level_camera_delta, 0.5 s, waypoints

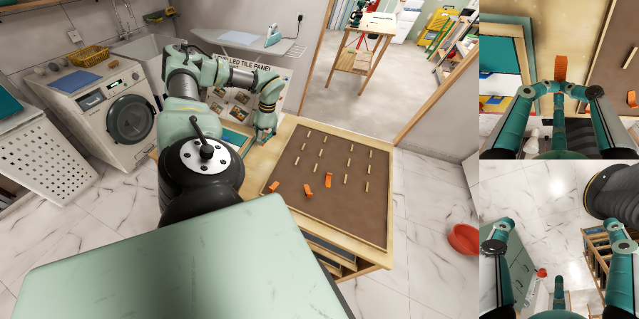R 459 377 -423, 0 100 0, -33 0 95, 142, tips 0 -82 147, 71 41 147, -71 41 147. L 92 546 563, -3 100 -6, 99 4 11, 3, tips 0 9 145, 7 -2 144, -10 -6 146. Base. Head 71 50. Camera 644, 0 76 64, 100 0 0

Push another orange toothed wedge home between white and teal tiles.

R501500500500500500500 L352499517489502505497t500492496i490498496m514512490 B500500500 E500500
